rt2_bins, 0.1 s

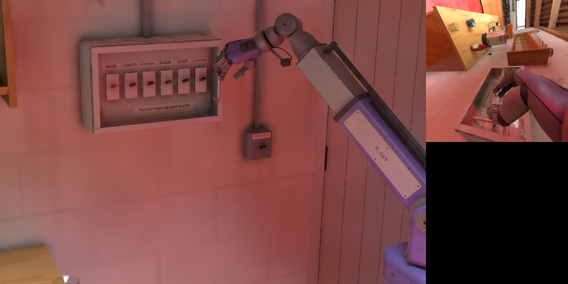R 387 -551 1456, 5 -66 -75, 100 0 7, 33, tips 15 24 122, 21 72 123, 4 72 123, -12 72 120, -28 74 108. Camera 1283 1285 1864, -40 -87 -29, -91 42 1

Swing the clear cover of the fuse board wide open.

0 125 124 127 126 131 128 164 128 128 128 128 128 128 128 128 128 128 128 128 128 128 128
